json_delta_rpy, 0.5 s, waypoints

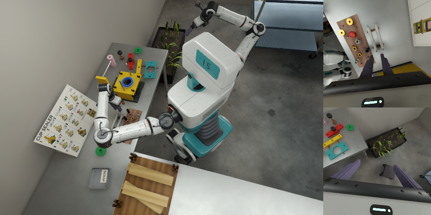R 484 -381 284, 50 0 -87, 0 -100 0, 128. L 417 383 112, 1 0 -100, 90 43 1, 27. Base. Camera -279 421 1209, 41 -22 -89, -62 -78 -9

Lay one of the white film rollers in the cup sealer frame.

{"right": {"position": {"x": -0.1, "y": -0.1, "z": 0.0}, "rotation": {"roll": -0.1, "pitch": 0.0, "yaw": 0.0}}, "left": {"position": {"x": -39.7, "y": 51.2, "z": -46.3}, "rotation": {"roll": 0.2, "pitch": 0.5, "yaw": 10.3}, "grip": 0.18}, "base": {"forward": -0.1, "left": 0.0, "turn_left": 0.0}}
